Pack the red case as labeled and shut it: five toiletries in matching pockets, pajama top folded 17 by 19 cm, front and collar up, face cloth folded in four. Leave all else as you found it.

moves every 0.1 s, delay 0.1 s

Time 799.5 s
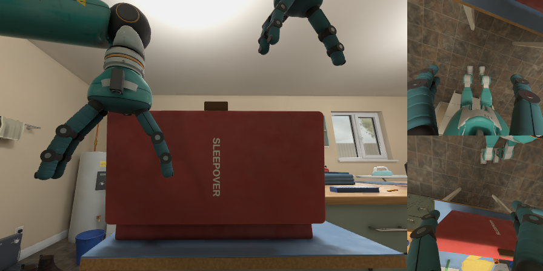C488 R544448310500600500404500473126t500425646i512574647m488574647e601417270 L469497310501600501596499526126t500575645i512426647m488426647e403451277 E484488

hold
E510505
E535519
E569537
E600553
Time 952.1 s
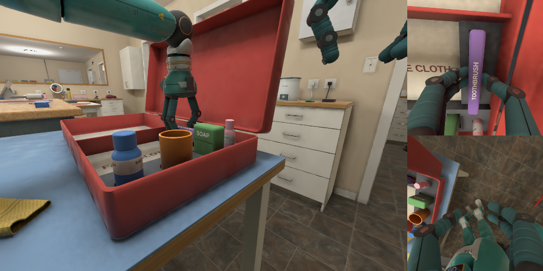C515 R551484307500600500593500463046t500468645i512531646m488531646e620440282 L489523357504600503573495569017t500517645i512483647m488483646e436464299 E492515

L500505500
L500503500
hold
hold
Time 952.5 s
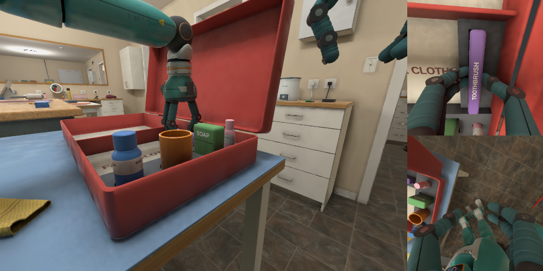C515 R551484307500600500593500463046t500468645i512531646m488531646e620440282 L488525357504600503573495569017t500517646i512483647m488483646e436465299 E492515

hold
L500501500t500494498i500506498m500505498
Lt500501500i500501500m500501500
L500501499t500502500i500498500m500498500
L499500499500501501500t500503500i500497500m500497500
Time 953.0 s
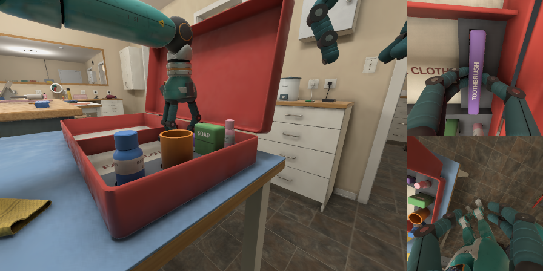C515 R551484307500600500593500463046t500468645i512531646m488531646e620440282 L488525357504600504573494569018t500518646i512483647m488483646e436465299 E492515

Lt500503500i500495500m500496500
hold
L500500500t500503500
Li500497500
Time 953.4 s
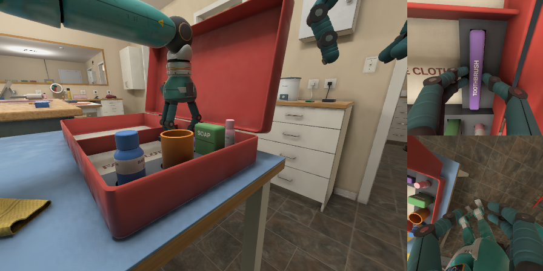C515 R551484307500600500593500463046t500468645i512531646m488531646e620440282 L488525356503600504573495568025t500522646i512479647m488479646e436465299 E492515

Li500499500
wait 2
L500498500
L500496500t500501499
L500491500
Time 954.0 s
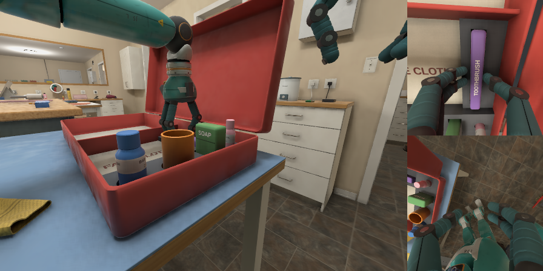C515 R551484307500600500593500463046t500468645i512531646m488531646e620440282 L488524356504600504573495568027t500523646i512478647m488479647e436464299 E492515

L499487500
L498482499t500499500
L497479498
L496477496
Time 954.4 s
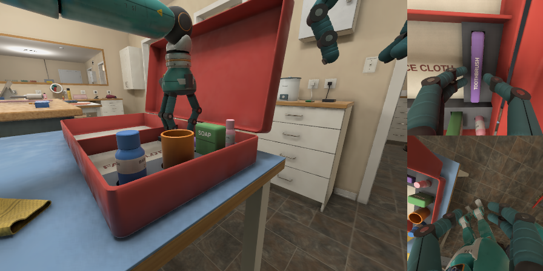C515 R551484307500600500593500463046t500468645i512531646m488531646e620440282 L487518356503600504573495568028t500523645i512478647m488479647e435461299 E492515

L495477495499500501500
L494477495498500501500
L494477494498500501500
L493478494
